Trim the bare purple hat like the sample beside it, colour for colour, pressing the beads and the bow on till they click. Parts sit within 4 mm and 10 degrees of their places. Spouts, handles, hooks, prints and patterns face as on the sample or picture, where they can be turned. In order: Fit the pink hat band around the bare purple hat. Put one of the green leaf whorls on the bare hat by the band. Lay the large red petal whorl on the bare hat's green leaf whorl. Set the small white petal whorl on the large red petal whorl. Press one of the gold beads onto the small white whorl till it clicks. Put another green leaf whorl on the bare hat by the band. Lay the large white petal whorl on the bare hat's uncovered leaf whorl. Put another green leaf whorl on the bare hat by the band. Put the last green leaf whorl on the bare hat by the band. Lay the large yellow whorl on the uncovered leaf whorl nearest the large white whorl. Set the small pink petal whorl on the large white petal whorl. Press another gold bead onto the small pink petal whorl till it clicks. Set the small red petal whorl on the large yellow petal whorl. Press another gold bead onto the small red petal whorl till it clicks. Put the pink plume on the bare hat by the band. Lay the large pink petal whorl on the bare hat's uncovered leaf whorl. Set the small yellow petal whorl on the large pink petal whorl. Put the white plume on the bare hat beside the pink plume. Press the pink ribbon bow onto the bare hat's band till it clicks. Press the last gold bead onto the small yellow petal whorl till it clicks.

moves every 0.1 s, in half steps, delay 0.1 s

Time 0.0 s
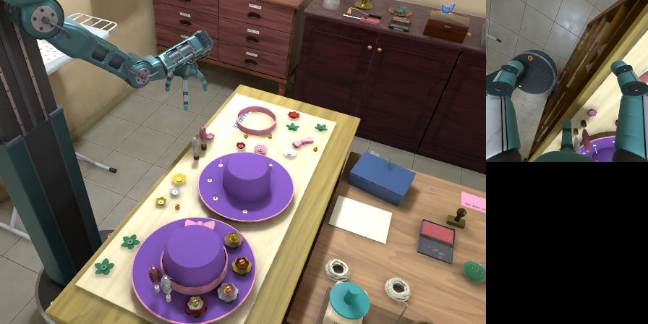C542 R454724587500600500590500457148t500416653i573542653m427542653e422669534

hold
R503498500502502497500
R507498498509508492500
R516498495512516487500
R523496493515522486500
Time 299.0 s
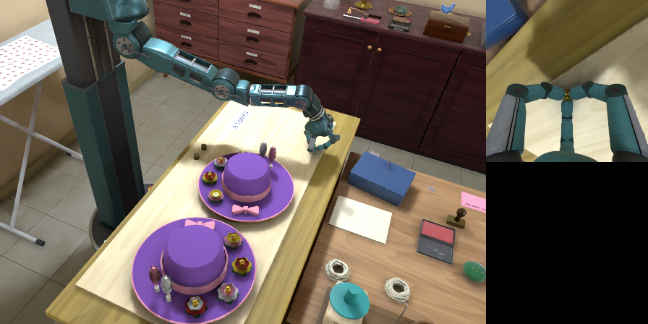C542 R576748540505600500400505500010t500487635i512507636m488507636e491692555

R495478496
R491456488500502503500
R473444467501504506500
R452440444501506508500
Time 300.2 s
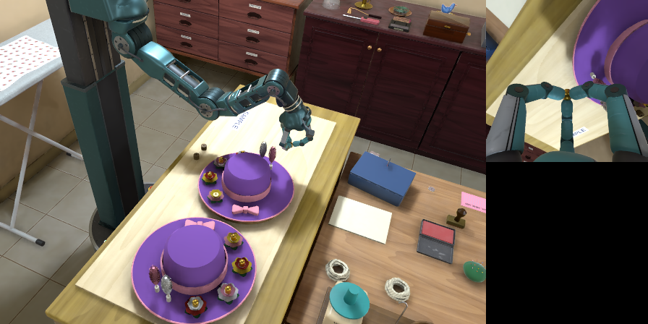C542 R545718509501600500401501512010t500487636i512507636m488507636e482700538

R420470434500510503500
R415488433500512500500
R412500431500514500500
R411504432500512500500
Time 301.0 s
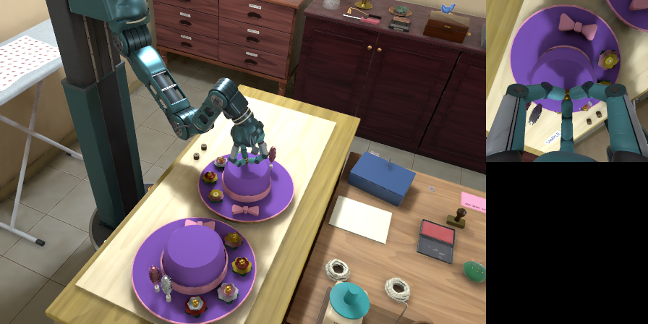C542 R508714481504600498405504530010t500487636i512507636m488507636e463708520

R414536448502514501500
R425550453501512506500
R449552469502508507500
R472546484504506508500
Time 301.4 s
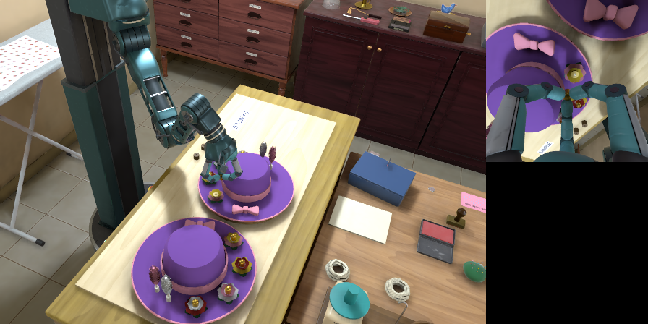C542 R490722471502600499408503539010t500487636i512507636m488507636e450714515

R489528494
hold
hold
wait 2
R501516498t500508495i488493491m511492491
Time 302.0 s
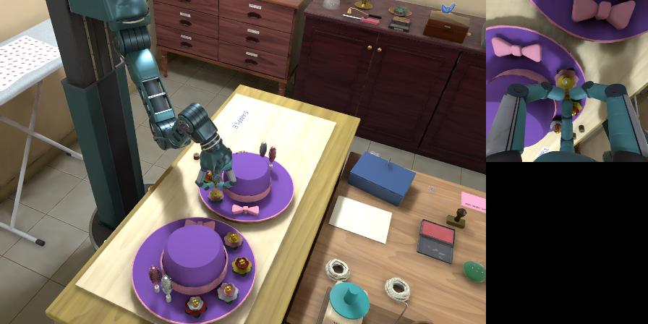C542 R488727470500600500409500541010t500487636i512507636m488507636e448717516

R502532497t500514489i481488482m519488483
R502534497t500517486i478487477m522486478
R501524498t500517487i477486477m522486478
R500520500i477486477m522486478
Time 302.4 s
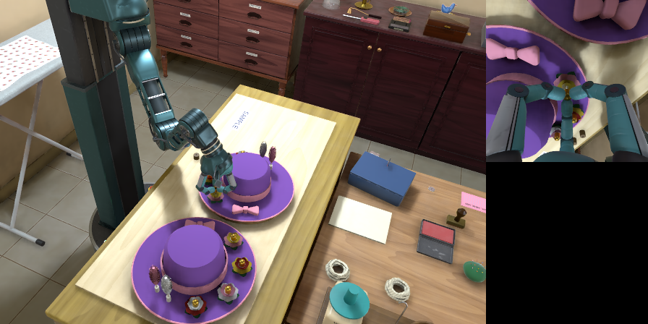C542 R488732469499600500409499541010t500488635i512507636m488507636e447719518

R500520500i477486477m522486478
Ri477486477m522486478
hold
R500506500
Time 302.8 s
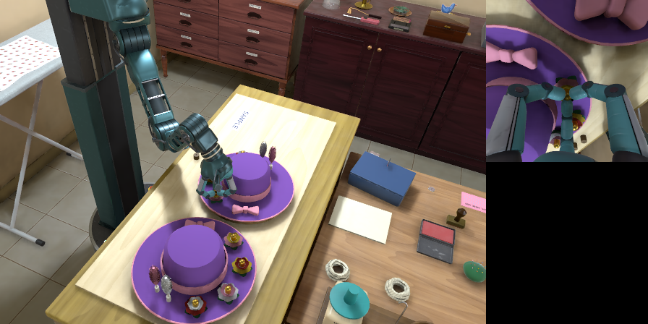C542 R488735469500600500409500541010t500488635i512507636m488507636e446720519

hold
hold
R500512500
R500518500
R499524502
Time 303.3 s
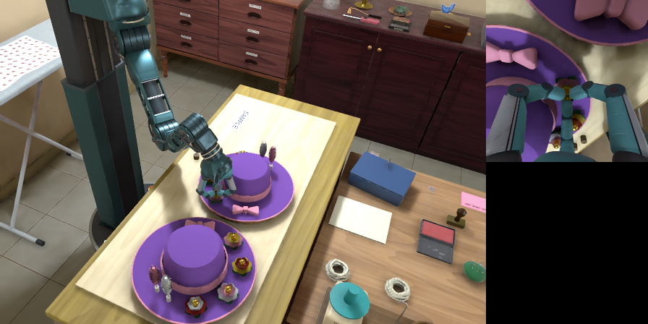C542 R488735469500600500409500541010t500488635i512507636m488507636e446721519

R499530502
R500536500
R500540500
R499540502
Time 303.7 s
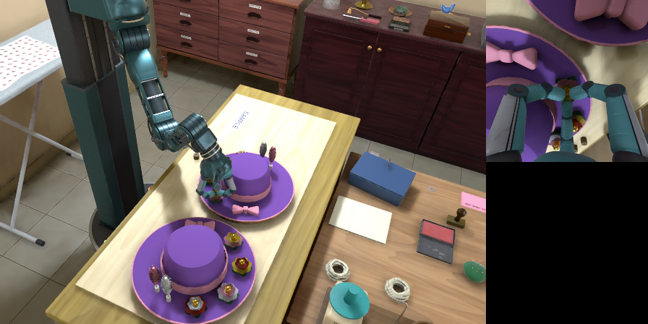C542 R488736469501600498409501541010t500488634i512507636m488507635e446721519

hold
hold
R500530500
R500522500
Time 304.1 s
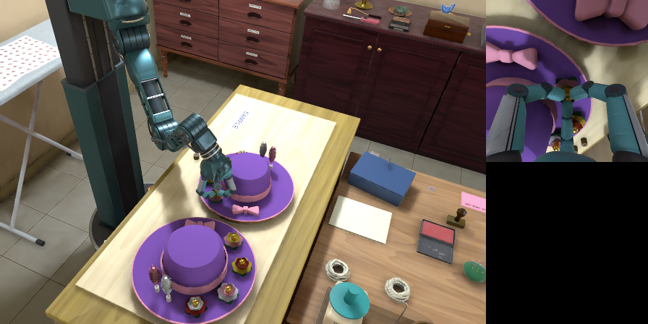C542 R488736469501600498409502541010t500488634i512507635m488507635e446721519

R500514500
R500506500
R499500502
R499494502
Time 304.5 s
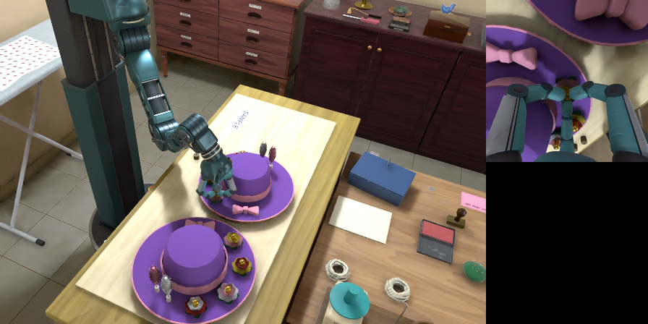C542 R488736469500600500409500541010t500488635i512507636m488507635e446721519

R499492502
hold
hold
Rt500509493i487492489m513492489
R500494500t500500499i499500500m501500500
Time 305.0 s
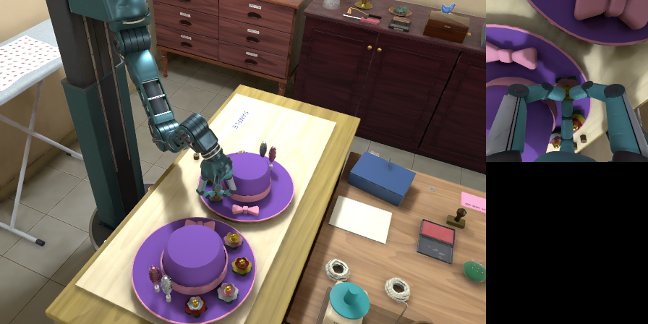C542 R488736469499600500409499541009t500488636i511507637m488507636e446721519

Rt500499500i501500500m499500500
Rt500498500i502501500m498501500
Rt500497500m498501499
Rt500495501i504502500m497502500
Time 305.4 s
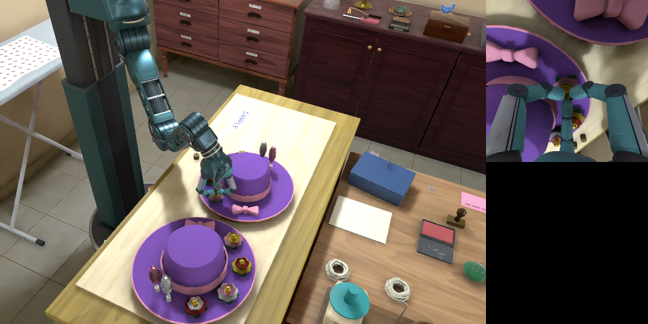C542 R488735469500600500409500541012t500487635i512507637m487507637e446720519

hold
Rt500497501
hold
hold
R500488500
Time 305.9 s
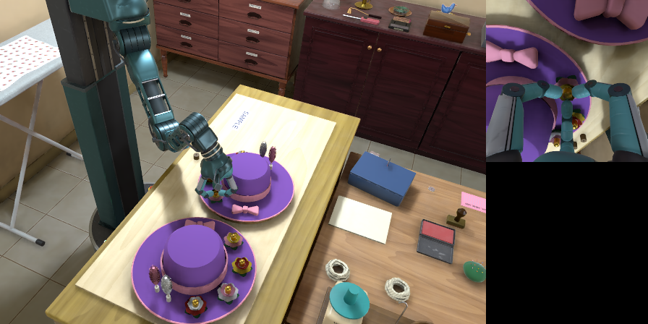C542 R488735469500600500409500541019t500482636i515509637m484509637e446720519

R500468500
R500454500
R500456500
R500468500
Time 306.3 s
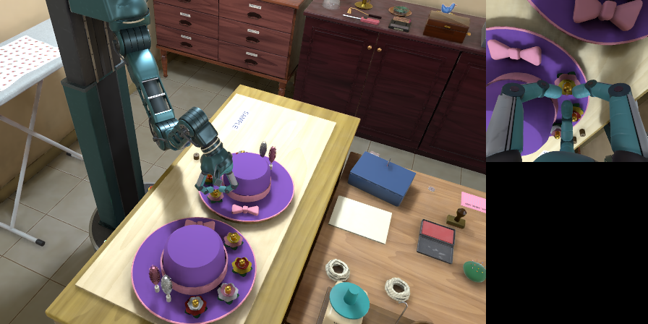C542 R488729469500600500409500541019t500482636i516509637m484509637e447717516

R500486500
R500496500
hold
hold
hold
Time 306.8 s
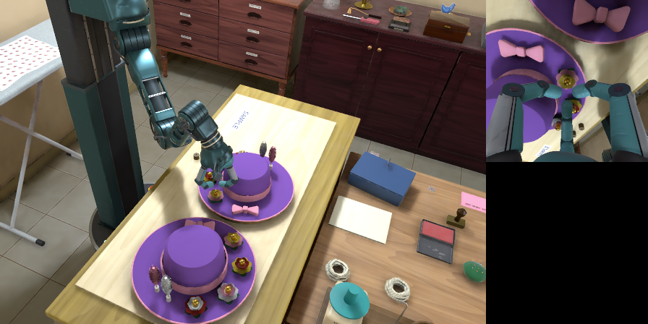C542 R488725469500600500409500541019t500482636i516509637m484509637e448715515

R494472495496498495500t500495500i504503500m496503500
R488442489494498488500t500489500i509505500m491505500
R479420481489498484500t500485502i514508502m487508502
R469412474486498482500t500485507i514508508m486508508
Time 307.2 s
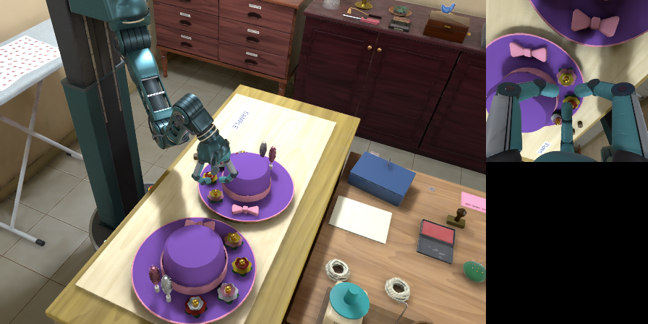C542 R487717467505600497408506540032t500475637i521512637m479512637e448713512

R461412465486496482500t500489507
R455418461486496482500
R451422455486498482500t500498502i502501501
R449424454486498482500
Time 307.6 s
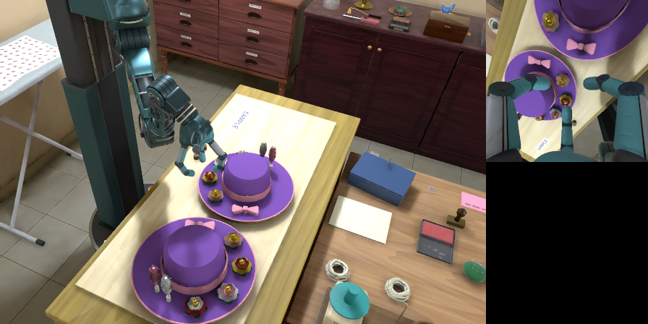C542 R478698459519597486409523536059t500462644i533519645m467519644e441705504

R451424455485498484500
R453428459485498484500
R463442467488498486500
R474458475490500490500
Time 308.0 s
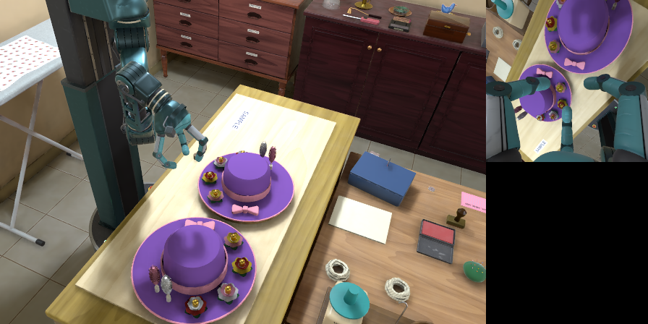C542 R468682450531592476413537531060t500462644i533519644m467519645e430697496

R487478488
R497494498498500499500
hold
R500502500
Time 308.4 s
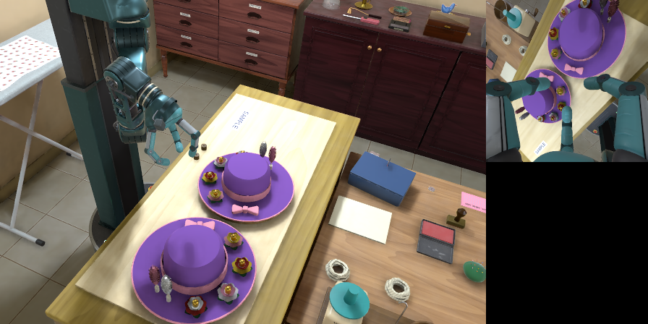C542 R466678448534590473414541530060t500462644i533519644m467519645e426694494

hold
hold
R500500500
hold
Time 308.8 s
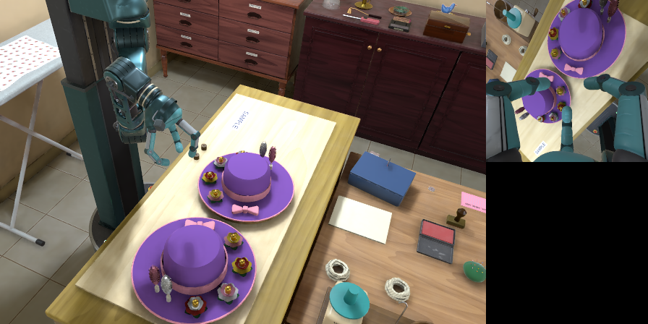C542 R465678447534590473414541530060t500462644i533519644m467519645e426694494

hold
hold
hold
hold
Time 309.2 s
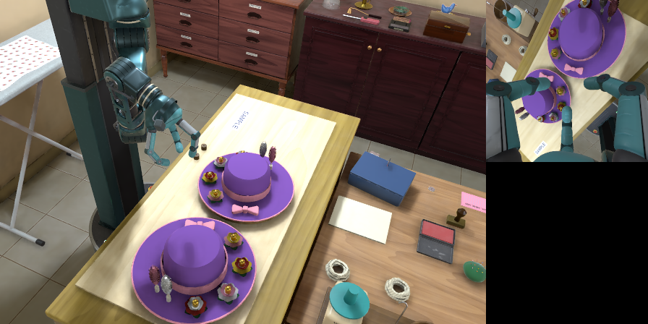C542 R465678447534590473414541530060t500462644i533519644m467519645e426694494

done
